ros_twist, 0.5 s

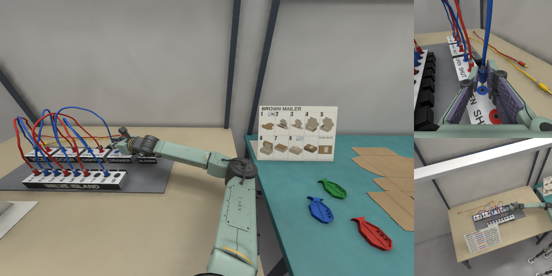R 780 460 104, 38 89 -25, 92 -40 0, 14. Base. Camera 244 3 517, 82 2 -57, 3 -100 0

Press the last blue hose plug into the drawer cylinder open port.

twist: {linear: {x: -0.003, y: 0.001, z: -0.014}, angular: {x: -0.02, y: -0.07, z: 0.04}}
gripper: {position: 0.000}
cmd_vel: {linear: {x: 0.000, y: 0.000}, angular: {z: 0.000}}
